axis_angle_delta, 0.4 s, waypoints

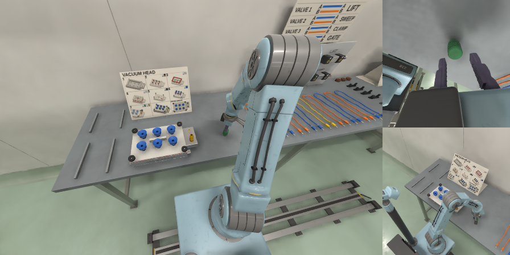R 437 -126 76, 0 1 -100, 77 -64 0, 41. Base. Camera 17 168 624, 65 -14 -75, -21 -98 0

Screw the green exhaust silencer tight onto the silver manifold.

position: 0.2 -0.2 -3.5; rotation: -0.99 0.14 -0.04 0.5
base: 0.0 0.0 0.0
